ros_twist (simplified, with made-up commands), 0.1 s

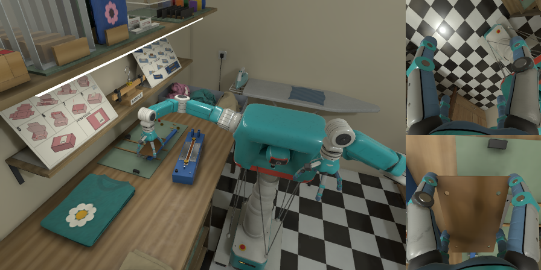R 202 -655 943, 0 -1 -100, -69 -73 1, 125, tips 0 -71 124, 68 0 124, 0 67 124, -71 0 123. L 398 132 1165, 1 0 -100, 0 -100 0, 126, tips 0 73 123, 73 0 123, 0 -73 123, -73 0 123. Base. Camera 1087 -90 1773, -78 -24 -58, -32 95 4

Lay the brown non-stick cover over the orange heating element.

right_twist: {linear: {x: 0.074, y: 0.207, z: -0.012}, angular: {x: -0.02, y: 0.01, z: 0.11}}
right_gripper: {position: 0.110}
right_thumb: {thumb_x: 0.000, thumb_y: 0.000, thumb_z: 0.000}
right_index: {index_x: 0.000, index_y: 0.000, index_z: 0.000}
right_middle: {middle_x: 0.000, middle_y: 0.000, middle_z: 0.000}
right_ring: {ring_x: 0.000, ring_y: 0.000, ring_z: 0.000}
left_twist: {linear: {x: 0.000, y: 0.000, z: 0.000}, angular: {x: 0.00, y: 0.00, z: 0.00}}
left_gripper: {position: 0.126}
left_thumb: {thumb_x: 0.000, thumb_y: 0.000, thumb_z: 0.000}
left_index: {index_x: 0.000, index_y: 0.000, index_z: 0.000}
left_middle: {middle_x: 0.000, middle_y: 0.000, middle_z: 0.000}
left_ring: {ring_x: 0.000, ring_y: 0.000, ring_z: 0.000}
cmd_vel: {linear: {x: 0.000, y: 0.000}, angular: {z: 0.00}}
